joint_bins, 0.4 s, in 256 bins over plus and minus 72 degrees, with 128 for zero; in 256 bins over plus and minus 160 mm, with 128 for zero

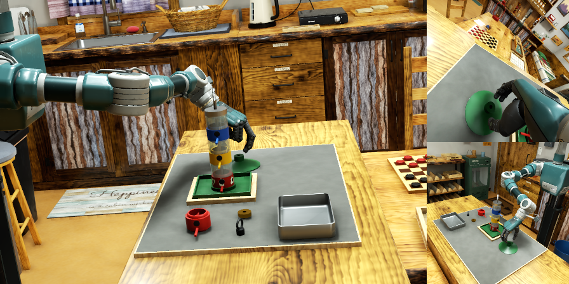R joints 81 0 -96 74 -134 80 -89, 604 158 72, 0 1 -100, 99 -16 0, 44, tips 15 18 124, 24 76 125, 6 77 125, -10 41 61, -21 40 56. Torso joints 728. Base. Camera 790 -1610 644, -13 95 -30, 99 11 -10

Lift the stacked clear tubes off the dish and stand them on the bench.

127 154 130 177 121 132 153 190 127 121 128 128 135 128 128 135 128 128 128 129 128 128 130 128 128 128 128
